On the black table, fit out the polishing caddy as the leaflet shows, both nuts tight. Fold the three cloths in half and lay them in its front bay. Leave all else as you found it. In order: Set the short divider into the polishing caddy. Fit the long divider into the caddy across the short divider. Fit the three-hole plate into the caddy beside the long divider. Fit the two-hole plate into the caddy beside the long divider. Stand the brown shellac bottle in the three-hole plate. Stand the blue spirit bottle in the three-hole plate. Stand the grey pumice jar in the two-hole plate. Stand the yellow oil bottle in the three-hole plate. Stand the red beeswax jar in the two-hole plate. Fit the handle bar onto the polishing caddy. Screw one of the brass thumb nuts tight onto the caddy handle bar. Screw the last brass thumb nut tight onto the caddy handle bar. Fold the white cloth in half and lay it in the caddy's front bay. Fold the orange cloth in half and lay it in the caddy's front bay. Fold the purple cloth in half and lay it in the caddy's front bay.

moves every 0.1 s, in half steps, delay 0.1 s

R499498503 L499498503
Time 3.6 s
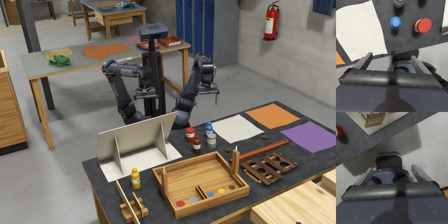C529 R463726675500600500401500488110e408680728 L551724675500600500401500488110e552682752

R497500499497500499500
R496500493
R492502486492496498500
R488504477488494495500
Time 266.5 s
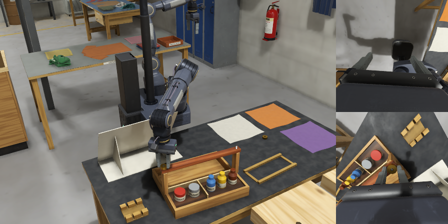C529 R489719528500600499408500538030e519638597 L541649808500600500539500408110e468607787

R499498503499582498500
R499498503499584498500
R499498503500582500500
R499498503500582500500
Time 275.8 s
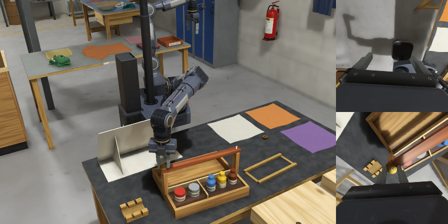C529 R489719528499600500598501482030e529646594 L541649808500600500539500408110e468607787

R498498501500500500516
hold
hold
hold
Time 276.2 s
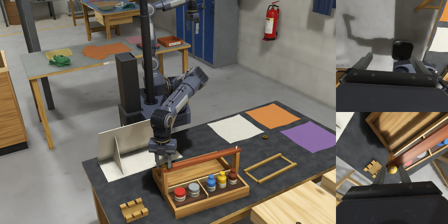C529 R489718528499600500598501482046e529646594 L541649808500600500539500408110e468607787

hold
hold
R499498503500478500500
R499498503500430500500
R499498503500392500500
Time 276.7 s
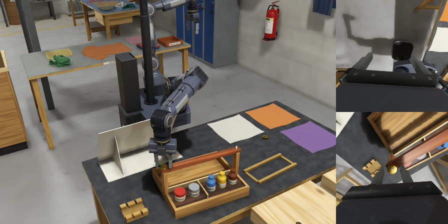C529 R489719528499600500600501503046e528645594 L541649808500600500539500408110e468607787

R498498501500376500500
R497498502501376502500
R498498501501376502500
R498498501500376500500
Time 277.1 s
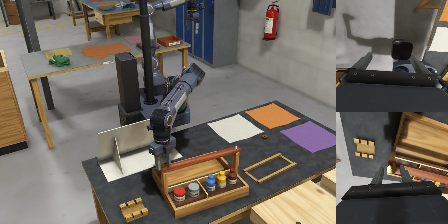C529 R489718528499600499568501573046e526643595 L541649808500600500539500408110e468607787

R498498501500378500500
R499498503500376500500
R499498503500376500500
R499498503501378502500
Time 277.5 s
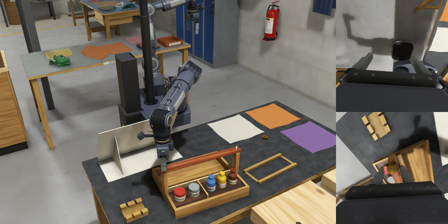C529 R489718528500600499474501597046e521639597 L541649808500600500539500408110e468607787

R498498501499378503500
R500498500500376500500
R499498503500376500500
R499500503500400500500
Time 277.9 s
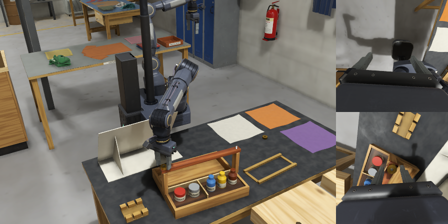C529 R489718528500600499414501550046e519637597 L541649808500600500539500408110e468607787

R499500503500446500500
hold
R498498501
hold
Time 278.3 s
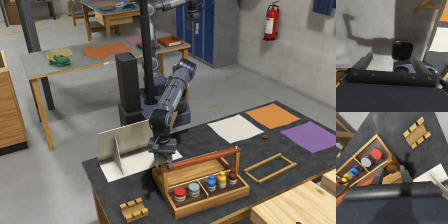C529 R489718528501600499402501518046e517637598 L541649808500600500539500408110e468607787

R498498501
hold
hold
R498498501500500500497
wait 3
R501500502500500500497
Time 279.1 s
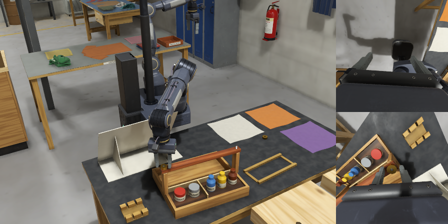C529 R489718528501600499402501518043e516637598 L541649808500600500539500408110e468607787

hold
R499498503500500500497
hold
R498498501500500500497
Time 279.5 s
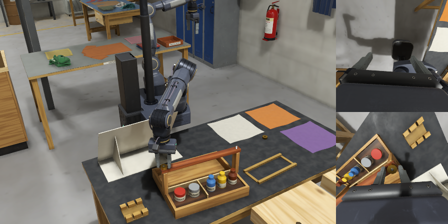C529 R489718528501600499402501518037e517637598 L541649808500600500539500408110e468607787

hold
R498498501500500500497
hold
R499498503498500501497
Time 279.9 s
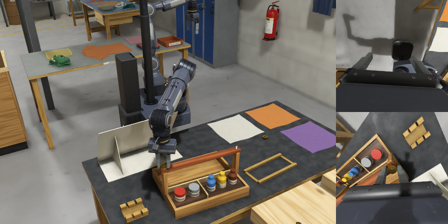C529 R489718528501600499402501518031e516637597 L541649808500600500539500408110e468607787

hold
R499498503500500500497
R499498503502500499497
R499498503500500500497
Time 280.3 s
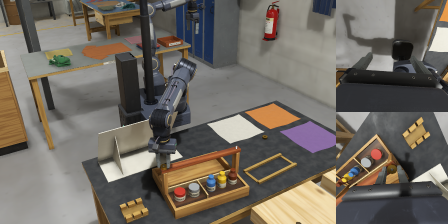C529 R489718528500600499402500518030e517636598 L541649808500600500539500408110e468607787

hold
R499498503500500500497
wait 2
R499498503500516500500
R499498503500546500500
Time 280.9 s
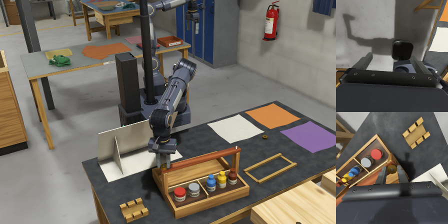C529 R489718528500600499402500519030e517637598 L541649808500600500539500408110e468607787

R499500503499572498500
R499500503499580498500
R498498501499582498500
R498498501502582499500
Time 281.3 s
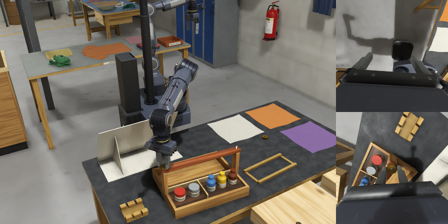C529 R489719528500600498423501564030e519638597 L541649808500600500539500408110e468607787

R498498501502582499500
R498498501499582498500
R498498501497582499500
R498498501500582500500
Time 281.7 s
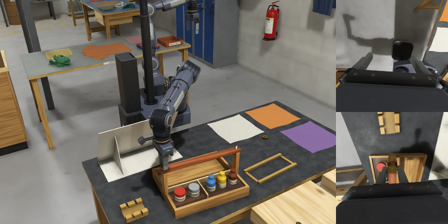C529 R489719528500600499473501596030e522639597 L541649808500600500539500408110e468607787

R498500501500582500500
R498500501499584498500
R499498503497582499500
R499498503500582500500
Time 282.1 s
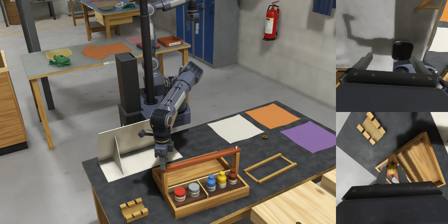C529 R489719528500600499532501595030e524641596 L541649808500600500539500408110e468607787

R499498503500582500500
R499498503499582498500
R499500503499582498497
R499500503500582500500
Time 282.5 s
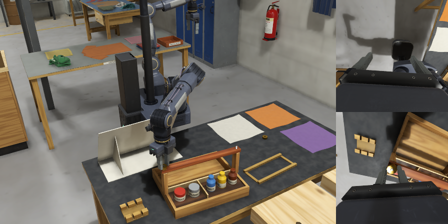C529 R489719528499600499575501567030e526642595 L541649808500600500539500408110e468607787

R499500503500582500500
R498498501500582500500
R500498500500584500497
R500498500500568500500
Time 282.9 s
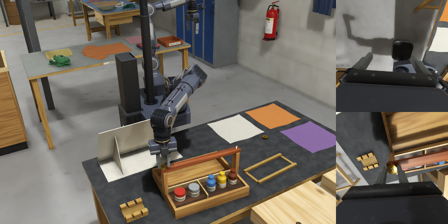C529 R489719528499600499599501513029e528645595 L541649808500600500539500408110e468607787

R500498500499534498500
hold
hold
R498498501500500500516
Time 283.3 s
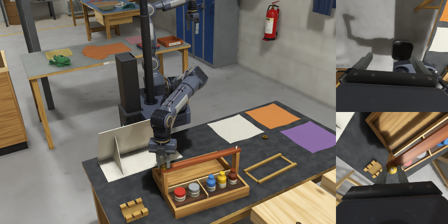C529 R489719528499600500598501482029e528646594 L541649808500600500539500408110e468607787

hold
hold
hold
hold
